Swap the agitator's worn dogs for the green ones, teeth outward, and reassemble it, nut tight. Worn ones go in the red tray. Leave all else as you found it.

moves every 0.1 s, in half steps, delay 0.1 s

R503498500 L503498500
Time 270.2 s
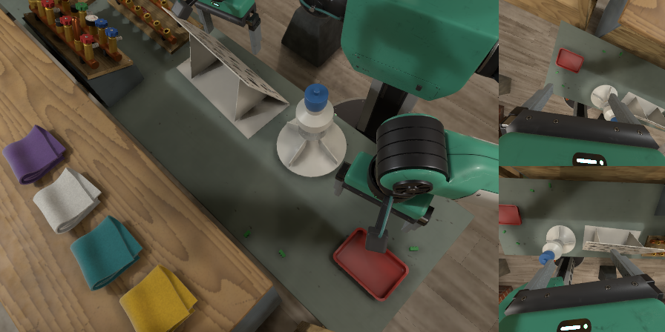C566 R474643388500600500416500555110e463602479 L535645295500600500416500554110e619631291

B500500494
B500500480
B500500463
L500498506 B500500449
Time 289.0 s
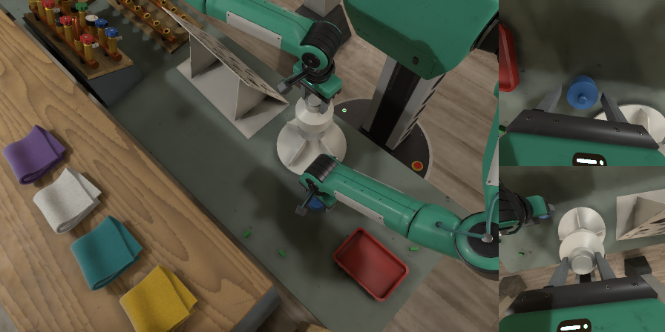C566 R520694379500600500432500573051e444627431 L521752333500600500432500573078e586655281

R491426506500506500500 L501416503
R479438510500514500500 L498414506500504500468
R457460522500532500500 L498414525500526500500
R434478536500552500500e482490591 L500412545500552500500e482444510
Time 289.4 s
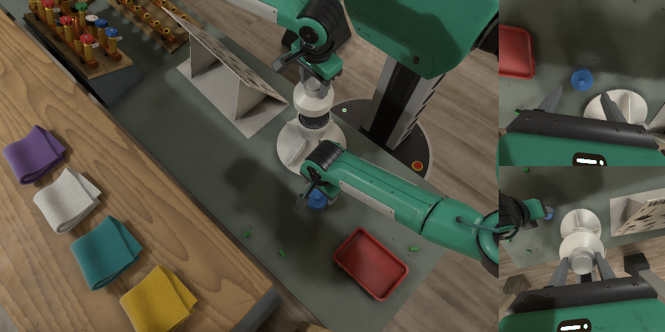C566 R518679380500600500435500576051e444619436 L521735334500600500433500574065e589645279

R414488549500568500500e479500617 L498410565500570500500
R400490555502576501500e483508629 L497408574500580500500
R396492554502580501500e491512632 L498408577500584500500
R396492554502580501500 L499410575500586500500
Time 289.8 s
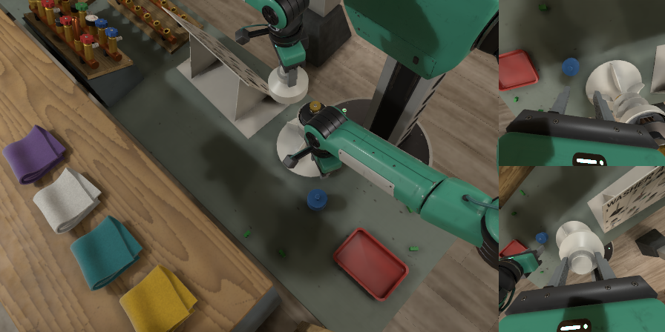C566 R500676389500600500477500597051e440618460 L521715346499600500474500597046e583633282

R397490552502580501500 L500414574500584500500
R397490552502580501500 L500420577501582498500
R398490551501578503500 L500442581501578498500
R405492548501572503500e521518582 L501468584500572500500e437488542
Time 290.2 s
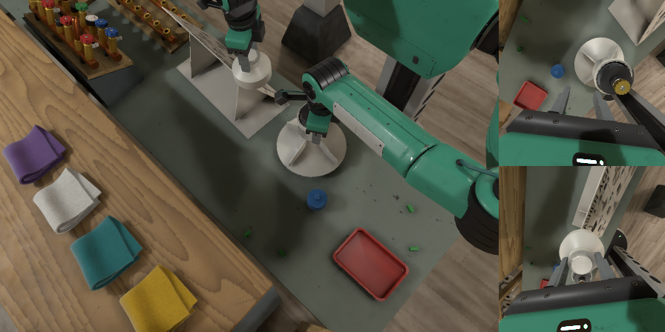C566 R478674401501600500536499593051e441623487 L521697363500600500536500593046e574623288

R420494539502562501500e517512561 L500488574500558500500e443494540
R440496530502548501500 L502498556500542500500
R466506516501530503500 L503510533502524501500
R487514506501512503500 L503518514502510501500
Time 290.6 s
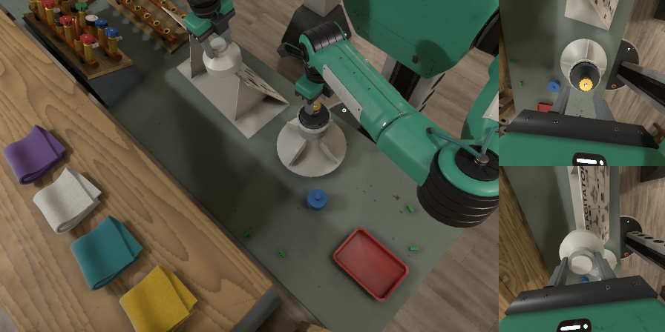C566 R460673410501600500574499567051e445627502 L520693379500600500573500569046e562621297

R497512501 L503514502
R503504499500500500500
L503500499500500500500
hold
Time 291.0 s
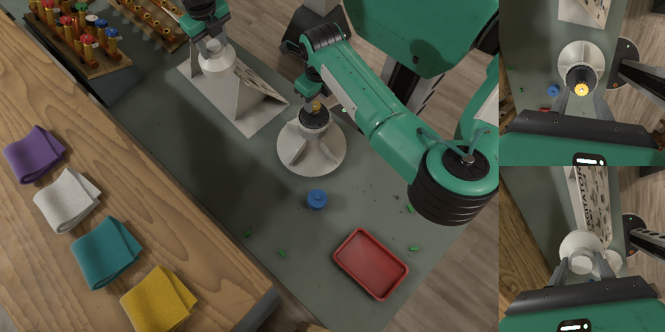C566 R458676411500600501578500563051e446628503 L520696380500600500576500565046e560623298

R503496499
hold
hold
R504496498 L503498502
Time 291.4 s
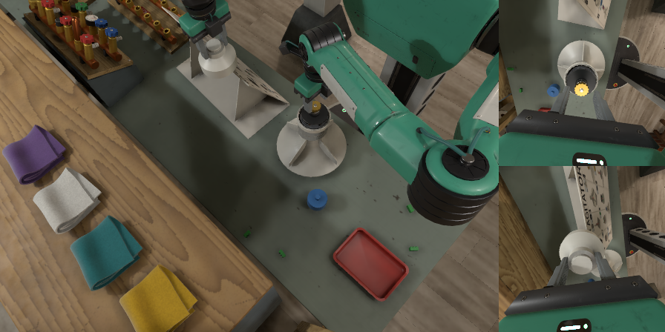C566 R458676411500600500578500563051e446628503 L520696380500600500576500565046e560623298

L503498502
hold
hold
L503510499
L501522498
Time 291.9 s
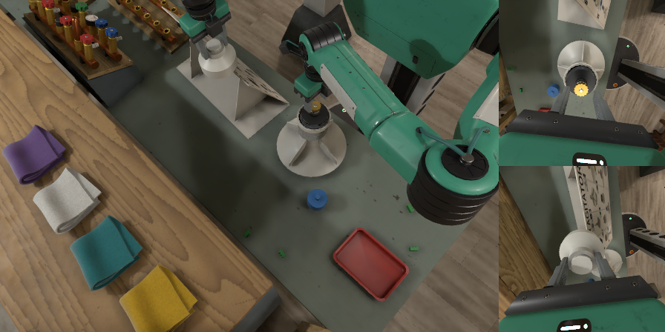C566 R458675411500600500578500563051e446628503 L520696381500600500576500565046e560623298

L501524498
L503520499500500500460
L504510500500500500460
L504502500499500502467
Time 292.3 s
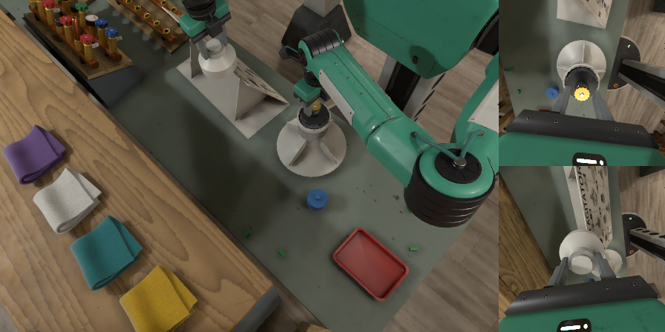C566 R458675411500600500578500563051e446628503 L520701380500600500576500565033e559626298

hold
L504500500500496500500
R504496500 L503500499500476500500
L503500499500448500500
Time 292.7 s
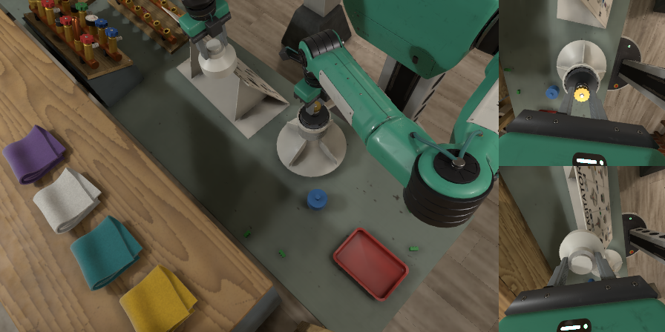C566 R458676411500600500578500563051e446628503 L520701380500600500575500566029e559626298

L503500499500416500500e500488504
L503500499500392500500
L503500499500382500500
L503500499498378499500
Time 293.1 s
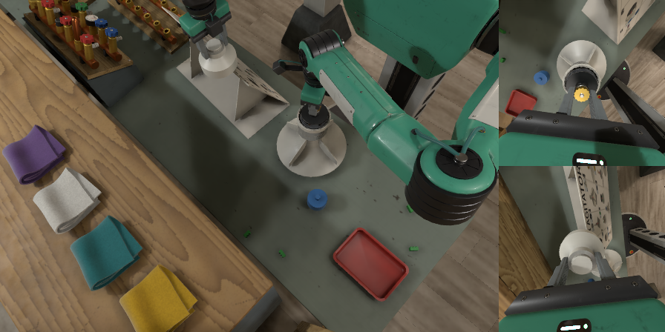C566 R458675411500600500578500563051e446628503 L520701380500600500528500596029e559624298

L503500499498378499500e497488505
L503500499498378499500
L503500499498380499500e498484506
L503500499498380499500
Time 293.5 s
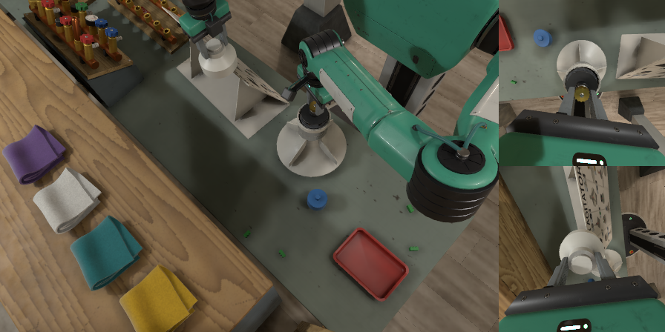C566 R458675411500600500578500563051e446628503 L520701380500600500442500582029e559622299

L503500499498378499500
L503500499498378499500e497482508
L503500499498380499500
L503500499498380499500
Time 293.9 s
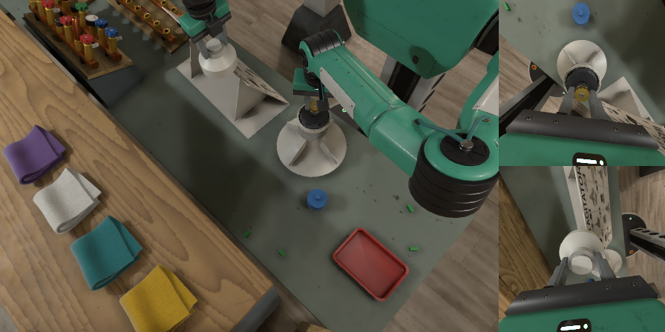C566 R458675411500600500578500563051e446628503 L520701380499600500400499506029e559618300

L504500500499380497500e497484508
L504500500501378498500
L504500500500378500500
L504500500500378500500e500482507
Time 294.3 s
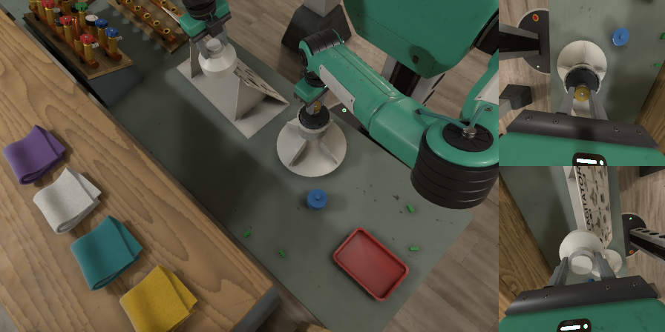C566 R458675411500600500578500563051e446628503 L520701380500600500433500426029e559614302

L504500500501380498500
L504500500501380498500e500476512
L504500500501378498500
L504500500500378500500
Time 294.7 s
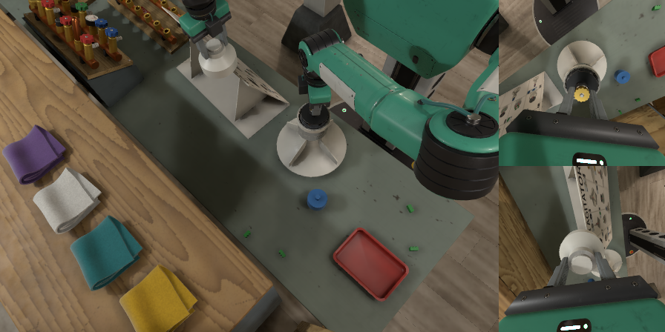C566 R458675411500600500578500563051e446628503 L520701380500600500516500401029e559609304

L504498500498380499500
L504498500498378499500e500470519
L504496500499378497500
L504496500499388497500
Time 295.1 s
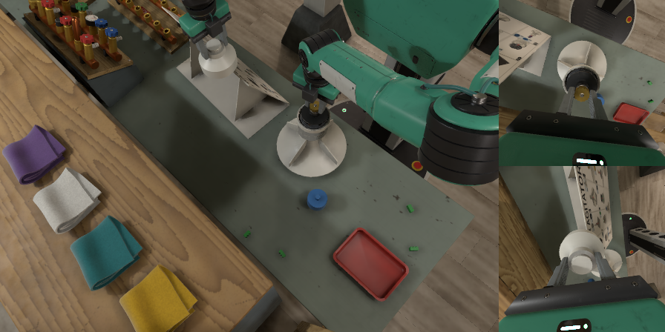C566 R458675411500600500578500563051e446628503 L520701380500600500587500451029e559603307

L504496500498430499500
L504496500500474500500
hold
hold
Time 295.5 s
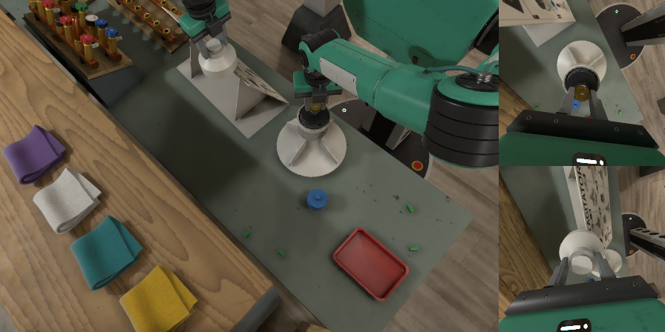C566 R458675411500600500578500563051e446628503 L520701380500600500600500503029e560599310

L504498500501550498514
L504498500501600498508e496528483
L503500499500620500500
L501500498502622501500
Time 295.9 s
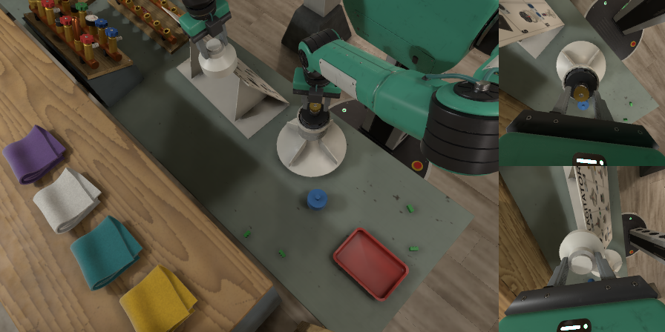C566 R458675411500600500578500563051e446628503 L520700380500600500595500469037e559601308

L503500499502620501500
L503498499500620500500
L503500499499622502500e498524492
L502500501502620501500
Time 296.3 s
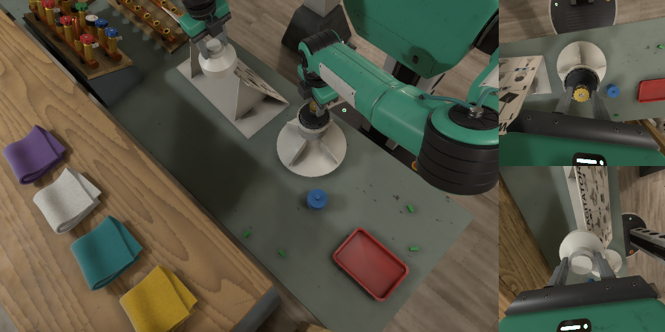C566 R458675411500600500578500563051e446628503 L520701380501600500534500406037e559608304

L503498499502620501500
L503498499502620501500e500524488
L504498500500620500500
L503500502500620500500
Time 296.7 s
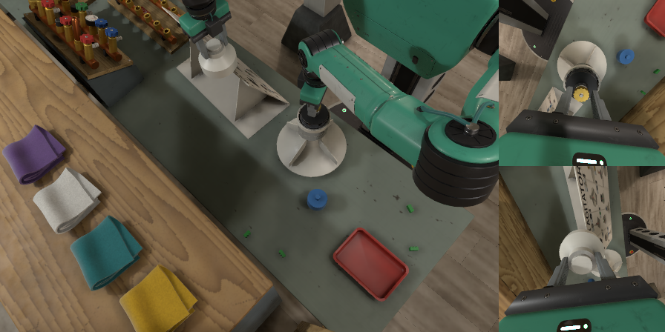C566 R458675411500600500578500563051e446628503 L520701380500600500449500414037e559613302

L502500501502620501500e500520493
L503498499502622501500
L503498499500620500500
L503500499500620500500
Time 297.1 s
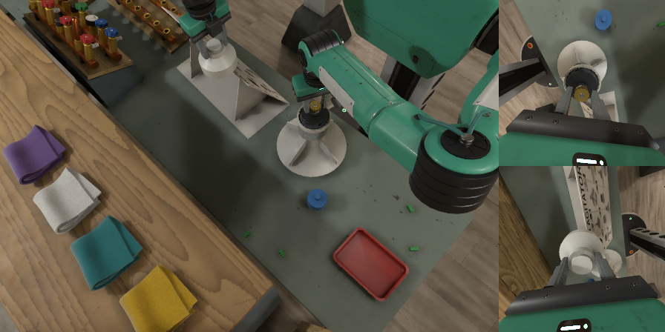C566 R458675411500600500578500563051e446628503 L520701380500600500401500487037e559617300

L503500499502620501500e502516494
L503498499502620501500
L504498500500622500500
L504498500500622500500
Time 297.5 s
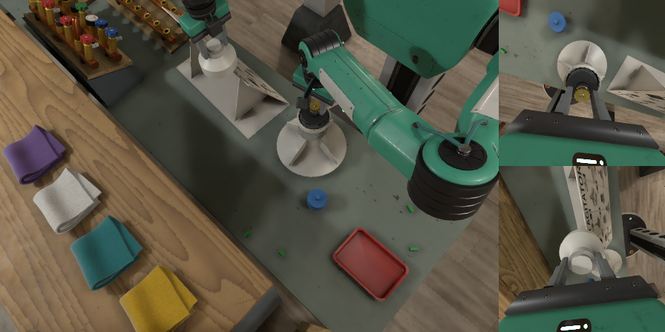C566 R458675411500600500578500563051e446628503 L520701380500600500427500569037e559621299

L502500501500620500500e498512499
L502498501502620501500
L504498500502620501500
L503498499500616500500e499512497
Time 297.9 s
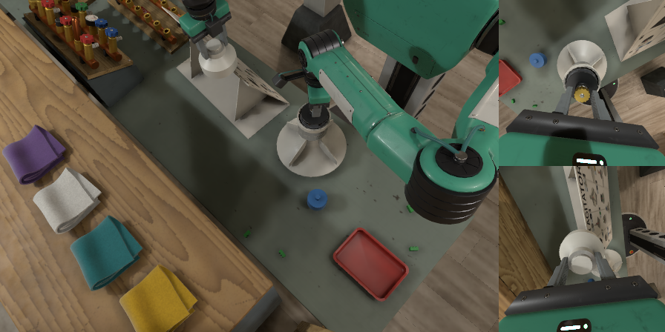C566 R458675411500600500578500563051e446628503 L520701380500600500508500600037e559624298

L503500499500596500500
L502498501500566500463
L503498499499514502500
L503498499499462502500
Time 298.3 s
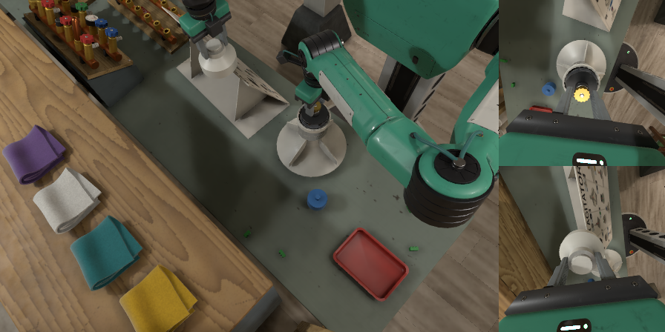C566 R458675411500600500578500563051e446628503 L520701380501600500570499571033e559626298

L503498499500418500500e501490503
L503498499500390500500
L503498499498380499500
L503498499498380499500
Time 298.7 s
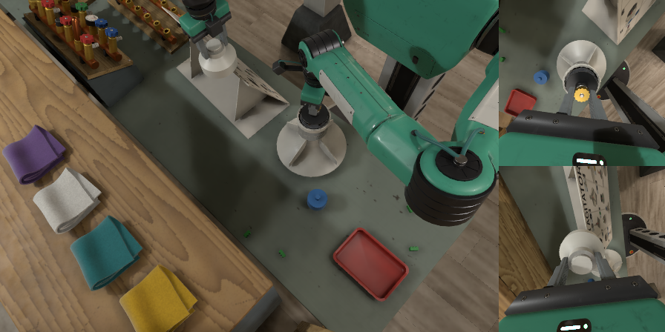C566 R458675411500600500578500563051e446628503 L520701380500600501527499596028e559624298

L503498499497380501500e498480506
L503498499497378501500
L503498499498378499500
L503498499498380499500
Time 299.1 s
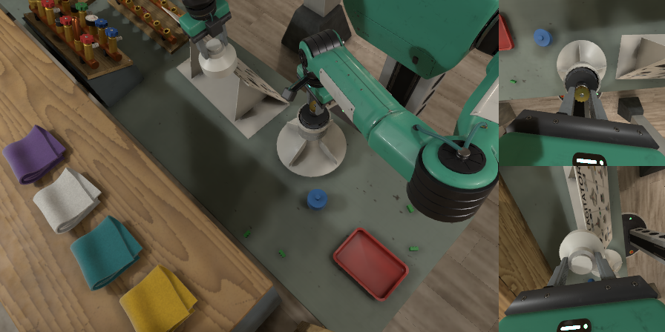C566 R458675411500600500578500563051e446628503 L520701380500600500441500581028e559621299

L503498499498378499500e497480508
L503498499498378499500
L503498499498380499500
L503498499498380499500e497482508
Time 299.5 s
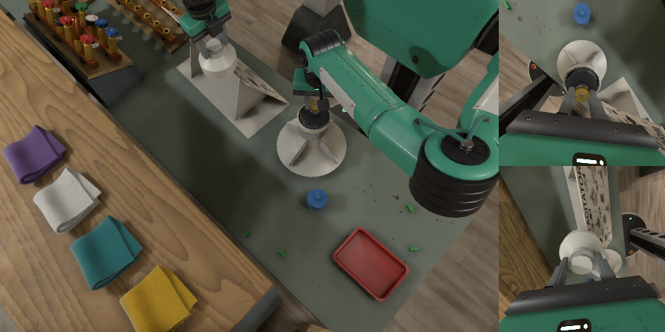C566 R458675411500600500578500563051e446628503 L520701380499600500400499504028e559618300

L503498499499380497500
L503498499499378497500
L503498499499380497500e499480509
L503498499500380500500
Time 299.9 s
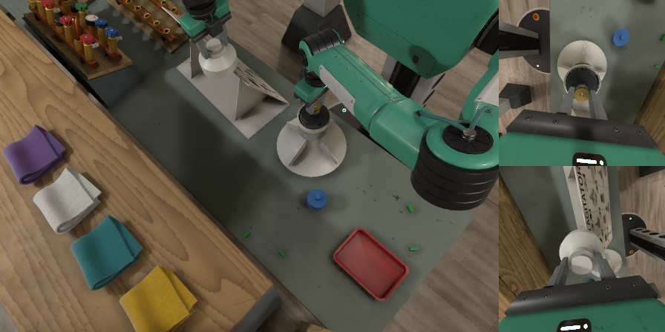C566 R458675411500600500578500563051e446628503 L520700380500600500434500425028e559614301

L503498499500380500500
L503498499500378500500e500476512
L503498499498378499500
L503498499498380499500
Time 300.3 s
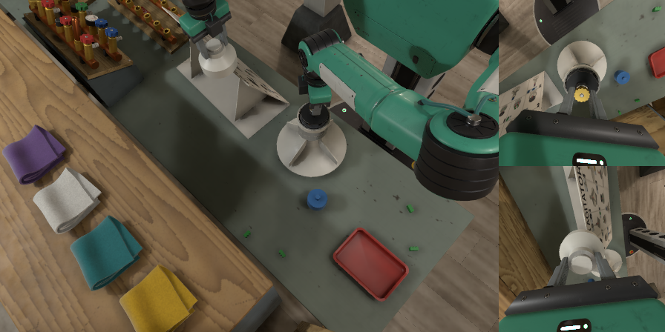C566 R458675411500600500578500563051e446628503 L520700380500600500517500402028e559609304

L503496499498380499500e500474514
L503496499498378499500
L503494499498380499500e501466520
L503494499498388499500
